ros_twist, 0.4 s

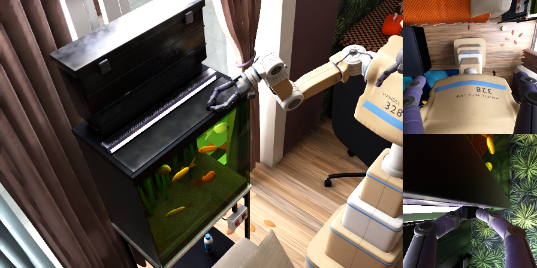R 609 -490 1423, 79 -43 -44, 47 88 0, 11, tips 0 -11 146, 0 16 146. L 285 -11 1504, 0 0 -100, 0 -100 0, 126, tips 0 75 146, 0 -74 147. Camera 1317 238 2279, -47 -54 -70, -69 72 -9

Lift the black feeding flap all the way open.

right_twist: {linear: {x: -0.001, y: -0.008, z: 0.032}, angular: {x: 0.36, y: 0.00, z: -0.01}}
right_gripper: {position: 0.000}
right_thumb: {thumb_x: 0.000, thumb_y: 0.000, thumb_z: 0.000}
right_index: {index_x: 0.000, index_y: 0.000, index_z: 0.000}
left_twist: {linear: {x: -0.001, y: 0.000, z: 0.000}, angular: {x: 0.00, y: 0.00, z: 0.00}}
left_gripper: {position: 0.126}
left_thumb: {thumb_x: 0.000, thumb_y: 0.000, thumb_z: 0.000}
left_index: {index_x: 0.000, index_y: 0.000, index_z: 0.000}
